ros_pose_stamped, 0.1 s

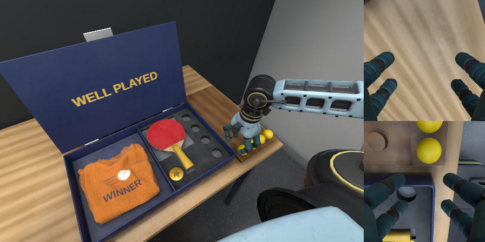R 311 -385 898, 1 0 -100, -100 -1 -1, 42, tips 18 -29 131, 19 29 131, -19 29 131, -19 -29 131. L 396 286 991, 0 0 -100, -87 50 0, 69, tips 19 43 131, 19 -42 131, -19 -43 131, -19 43 131. Base. Head -32 49. Camera 119 -41 1403, 56 -35 -75, -52 -85 0
right_pose: {position: {x: 0.3110, y: -0.3849, z: 0.8984}, orientation: {x: -0.710, y: 0.704, z: -0.001, w: 0.003}}
right_gripper: {position: 0.0422}
right_thumb: {thumb_x: 0.0184, thumb_y: -0.0292, thumb_z: 0.1312}
right_index: {index_x: 0.0186, index_y: 0.0292, index_z: 0.1310}
right_middle: {middle_x: -0.0186, middle_y: 0.0290, middle_z: 0.1309}
right_ring: {ring_x: -0.0186, ring_y: -0.0291, ring_z: 0.1310}
left_pose: {position: {x: 0.3957, y: 0.2861, z: 0.9911}, orientation: {x: 0.501, y: -0.865, z: 0.001, w: 0.002}}
left_gripper: {position: 0.0692}
left_thumb: {thumb_x: 0.0187, thumb_y: 0.0430, thumb_z: 0.1312}
left_index: {index_x: 0.0186, index_y: -0.0423, index_z: 0.1315}
left_middle: {middle_x: -0.0186, middle_y: -0.0429, middle_z: 0.1308}
left_ring: {ring_x: -0.0186, ring_y: 0.0425, ring_z: 0.1308}
base: {forward: 0.0000, left: 0.0000, turn_left: 0.000}
head: {pan: -0.551, tilt: 0.851}

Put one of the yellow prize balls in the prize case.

right_pose: {position: {x: 0.3046, y: -0.4160, z: 0.8852}, orientation: {x: -0.710, y: 0.704, z: -0.002, w: 0.002}}
right_gripper: {position: 0.0427}
right_thumb: {thumb_x: 0.0184, thumb_y: -0.0294, thumb_z: 0.1312}
right_index: {index_x: 0.0186, index_y: 0.0296, index_z: 0.1311}
right_middle: {middle_x: -0.0186, middle_y: 0.0293, middle_z: 0.1310}
right_ring: {ring_x: -0.0186, ring_y: -0.0300, ring_z: 0.1310}
left_pose: {position: {x: 0.3958, y: 0.2863, z: 0.9910}, orientation: {x: 0.501, y: -0.865, z: 0.001, w: 0.002}}
left_gripper: {position: 0.0694}
left_thumb: {thumb_x: 0.0187, thumb_y: 0.0432, thumb_z: 0.1312}
left_index: {index_x: 0.0186, index_y: -0.0427, index_z: 0.1315}
left_middle: {middle_x: -0.0186, middle_y: -0.0432, middle_z: 0.1308}
left_ring: {ring_x: -0.0186, ring_y: 0.0429, ring_z: 0.1308}
head: {pan: -0.548, tilt: 0.850}
